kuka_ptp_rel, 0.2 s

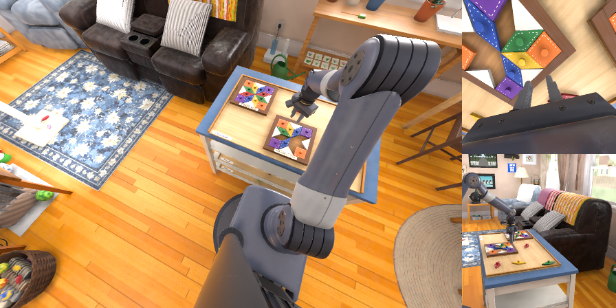R joints -11 48 78 -3 52 41, 564 86 66, 4 -3 -100, 48 87 -1, 31. Torso joints 471. Base. Head 25 66. Camera -5 179 693, 37 17 -91, 42 -91 0

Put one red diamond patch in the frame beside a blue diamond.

PTP_REL {A1 1.60, A2 7.09, A3 -13.92, A4 0.97, A5 7.81, A6 -2.05}
